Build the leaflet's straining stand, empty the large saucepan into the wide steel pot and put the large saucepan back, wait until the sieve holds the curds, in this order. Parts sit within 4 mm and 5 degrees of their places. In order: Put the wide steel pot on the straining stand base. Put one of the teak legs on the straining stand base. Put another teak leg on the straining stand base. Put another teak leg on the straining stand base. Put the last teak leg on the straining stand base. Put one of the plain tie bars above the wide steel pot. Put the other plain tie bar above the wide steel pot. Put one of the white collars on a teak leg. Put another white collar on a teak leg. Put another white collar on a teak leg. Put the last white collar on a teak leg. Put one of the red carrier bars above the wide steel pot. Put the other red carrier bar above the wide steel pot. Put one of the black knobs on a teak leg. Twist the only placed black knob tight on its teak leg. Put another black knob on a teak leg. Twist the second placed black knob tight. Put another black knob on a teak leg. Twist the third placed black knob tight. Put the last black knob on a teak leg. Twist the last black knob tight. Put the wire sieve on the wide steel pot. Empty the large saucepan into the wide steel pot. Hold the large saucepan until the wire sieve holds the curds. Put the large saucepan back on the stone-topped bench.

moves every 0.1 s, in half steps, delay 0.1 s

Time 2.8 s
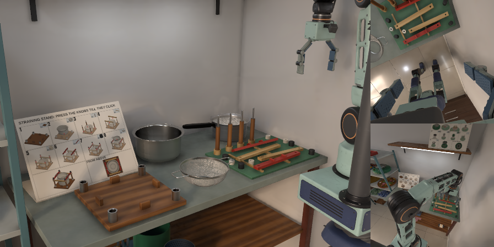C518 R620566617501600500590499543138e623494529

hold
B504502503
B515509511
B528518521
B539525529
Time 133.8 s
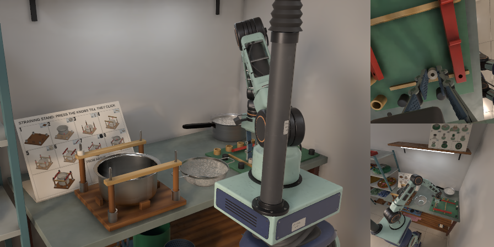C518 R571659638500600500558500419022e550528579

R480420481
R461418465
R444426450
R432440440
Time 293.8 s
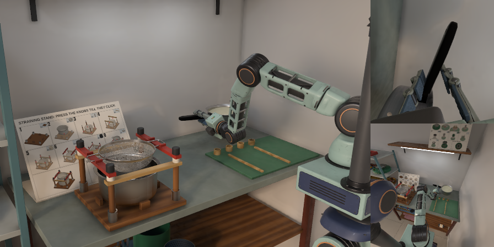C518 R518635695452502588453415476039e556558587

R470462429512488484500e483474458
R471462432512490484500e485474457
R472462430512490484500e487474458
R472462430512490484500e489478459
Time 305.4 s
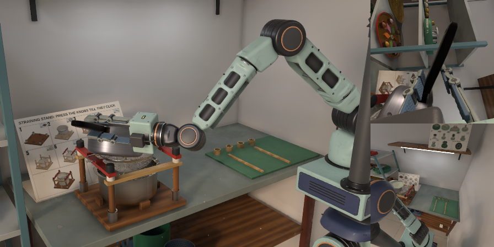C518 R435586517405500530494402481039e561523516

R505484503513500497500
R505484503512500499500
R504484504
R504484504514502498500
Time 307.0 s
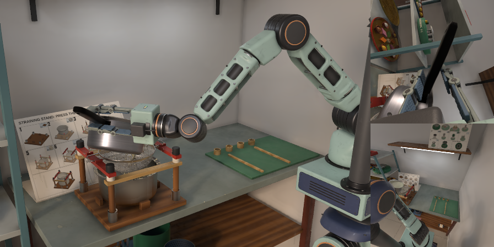C518 R435580519405500531497400492039e564520518

R505480503510500498500
R504480502510500498500
R504482502510500498500
R504482502509500500500
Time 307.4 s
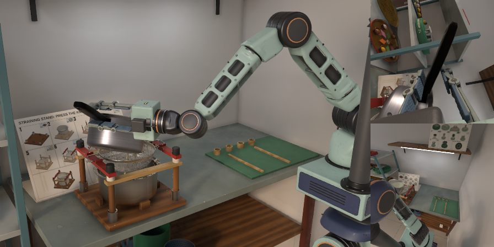C518 R435578519405501531497400495039e565519519

R504482502509500500500
R504482502510500498500
R504480500510500498500
R506480501507500499500
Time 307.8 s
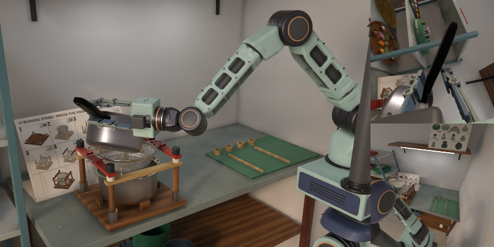C518 R435576520405501531498400497039e566518520

R504482502507500499500
R504482502507500499500
R504480502
R505482503509500500500
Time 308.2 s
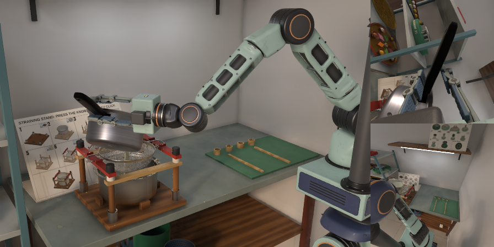C518 R435573520405501531499400501039e567517520

R505482503507500499500
R505484503507500499500
R505482503507500499500
R504482504507500499500
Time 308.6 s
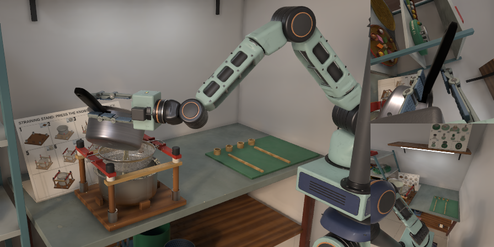C518 R436571521405501531500400503039e568515521

R503482504504500500500
R503486504504500500500
R504488502500500500500
R505486503496500503500
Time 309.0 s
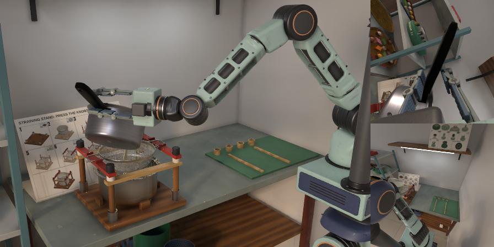C518 R436569521405501531501400507039e569514522

R505486503496500504500
R504488504496500503500
R503488504495500502500
R504486502495500502500
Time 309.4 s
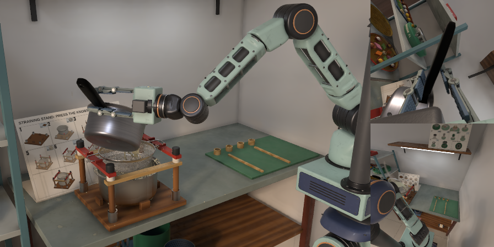C518 R436568522405501531505401516037e570514523

R504486502496500503500
R505486503497500501500
R504486504496500503500
R504486504495500502500
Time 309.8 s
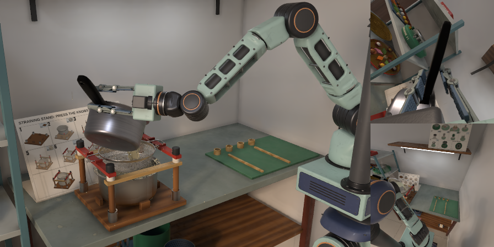C518 R436566522405501531507404525034e570513524

R503490504494500504500
R504490502494500504500
hold
hold
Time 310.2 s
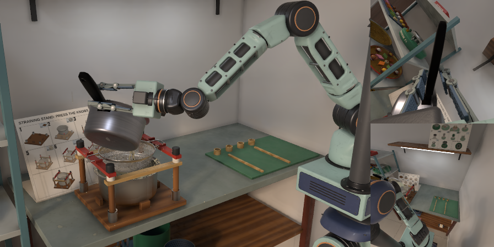C518 R437565523405501531511407535031e571512525

R504492502507500499500
hold
hold
hold
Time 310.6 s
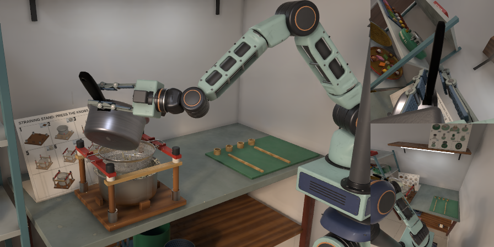C518 R437565523405501531511407536030e571512525

hold
hold
hold
hold
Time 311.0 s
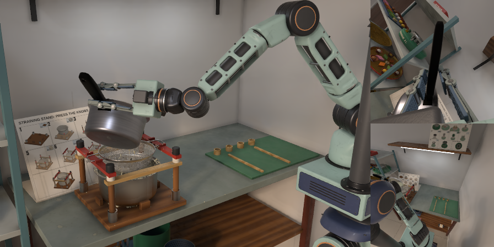C518 R437565523405501531511407536029e571512525

hold
R504492502497500501500
R503488504488500505500
R504484504486500506500
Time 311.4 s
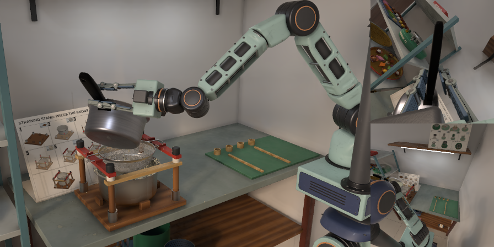C518 R437564524405501531511408538029e571512525

R504484504486500506500
R504484504487500505500
R504486506487500505500
R505486507487500505500
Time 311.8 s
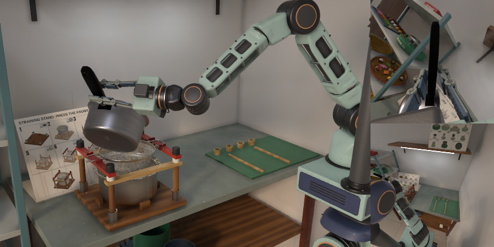C518 R437562524405501531516416552026e572511527

R505488507487500505500
R504488504488500505500
R504490506484500505500
R504490506486500506500
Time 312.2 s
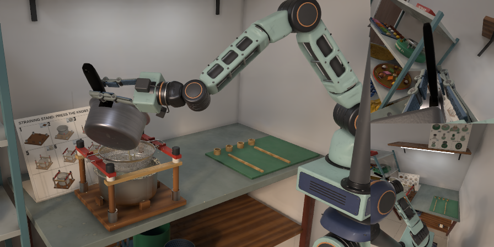C518 R438561526405501531520425563022e573510528

R505488509489500504500
R505488507489500504500
R506488510484500505500
R505490512488500505500
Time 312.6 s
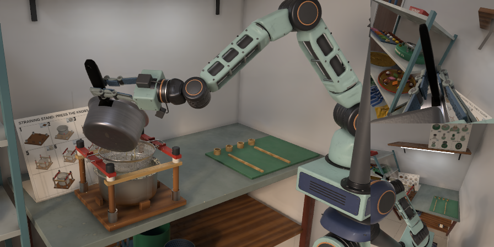C518 R438559527405502531523435573020e574509530

R505492513492500503500
R505492512492500503500
R507490512491500505500
R506490514494500504500
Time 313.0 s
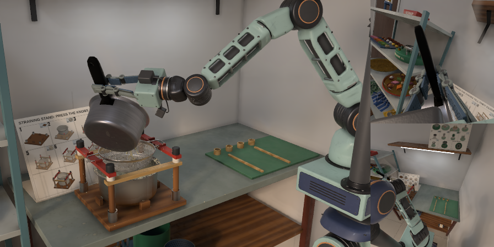C518 R439558530405502531525445580018e575509532

R506492514495500502500
R506492514495502502500
R506492514494502504500
R506492514494500504500
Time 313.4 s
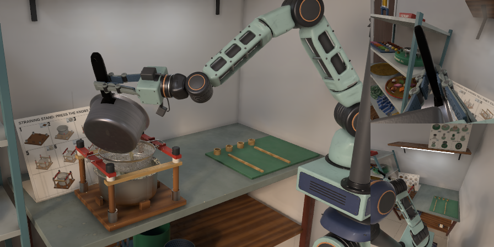C518 R440557533405502531526452584018e577508534

R506494514495500502500
R506494514495500502500
R505494516492500503500
R506492519489500504500
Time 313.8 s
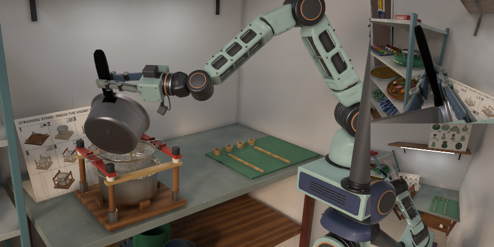C518 R441557536405502531527458587018e578507535

R508492520488500505500
R509492522488500505500
R509494522487502505500
R508492524485502504500
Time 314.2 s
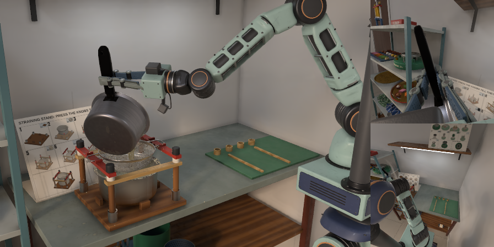C518 R442556540405501530528469591018e580506537

R508490524485500504500
R510490525487500505500
R510490525486502506500
R508490524486500506500
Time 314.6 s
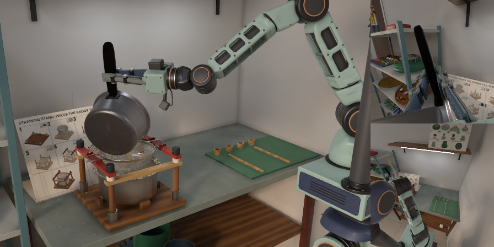C518 R443555546405502530529480594018e582504540

R507488526484500505500
R509488527485500504500
R510488525484502505500
R509492527484502505500
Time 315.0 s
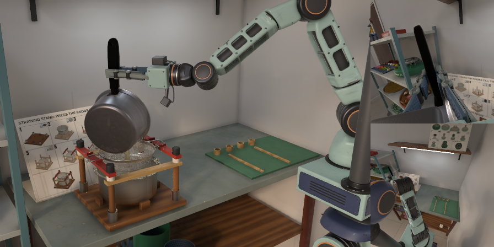C518 R445553551405502530529493595018e585503542

R509494527484500505500
R510494529484500505500
R510494529484500505500
R509496531481502506500
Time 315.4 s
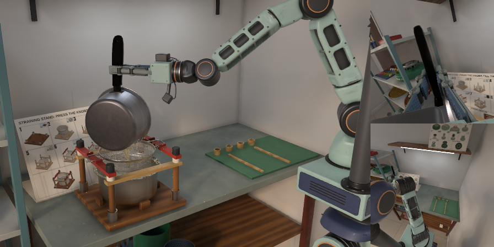C518 R447552557404502530530505595018e587502544

R512498535480502508500
R512500539479500507500
R514504545479500505500
R514504545479502505500
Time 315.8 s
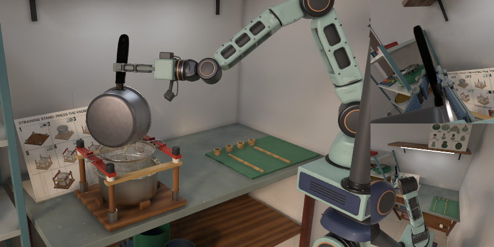C518 R449553564404502529529520594018e589502547

R515504543479502507500
R515506543479500507500
R514510545479500507500
R514512545479502507500
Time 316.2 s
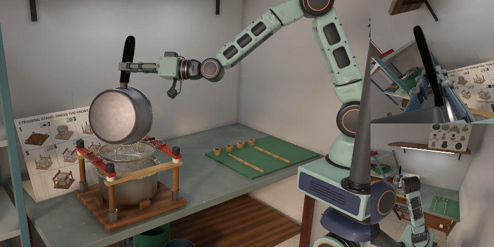C518 R452554574404502529528534590018e591502551

R513514542479502507500
R513514542477500506500
R513516542477500506500
R513518542479502507500
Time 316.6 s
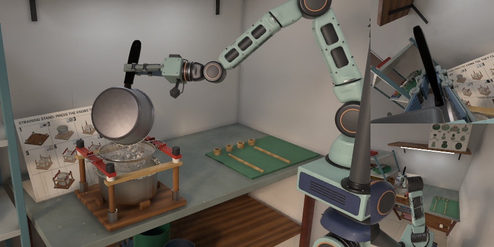C518 R454558583404502529526549583018e591503556

R512520539479502507500
R511522537477500506500
R512518535479500507500
R509516527484502505500
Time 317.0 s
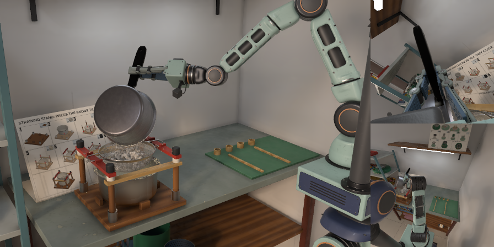C518 R457562592404502529524562575018e591504562

R505514521487502503500
R505510513489500504500
R506508514489500504500
R506510514489500504500
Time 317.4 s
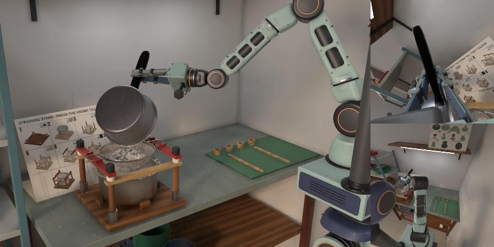C518 R458566596404502529522569569018e590506566

R504508511490500502500
R503504508492500503500
hold
hold
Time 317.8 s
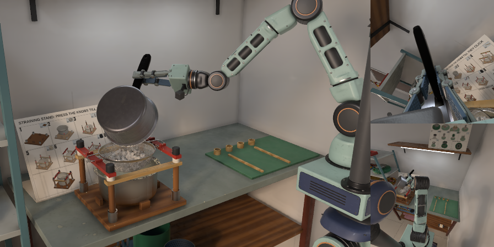C518 R459568599404502528521573566018e590507568

hold
hold
R501498498
hold
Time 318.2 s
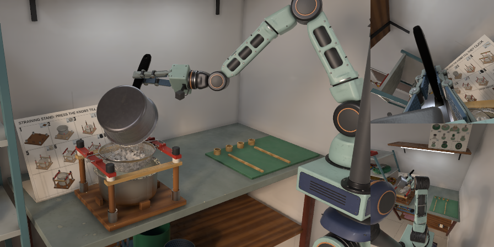C518 R459568599404502528521573565018e590507568

R502496496
R501496498
hold
hold
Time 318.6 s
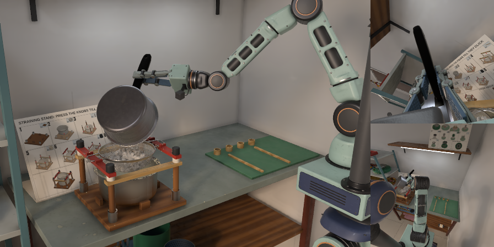C518 R459568599404502528521573565018e590507568

hold
hold
hold
hold
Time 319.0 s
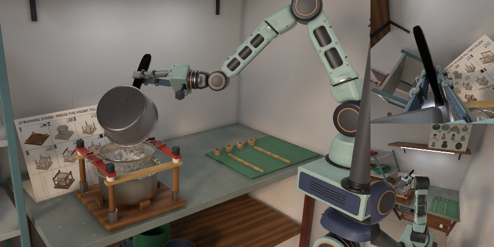C518 R459568599404502528521573565018e590507568

hold
hold
hold
hold
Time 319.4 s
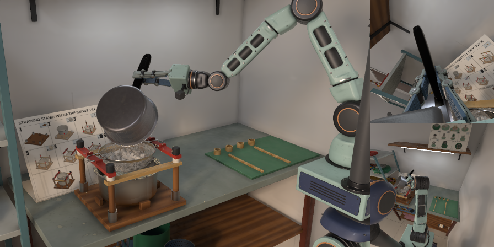C518 R459568599404502528521573565018e590507568

hold
hold
hold
hold
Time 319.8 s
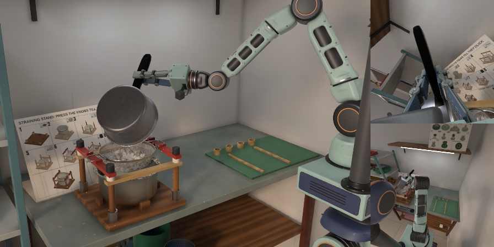C518 R459568599404502528521573565018e590507568

hold
hold
hold
R499492493500500500500
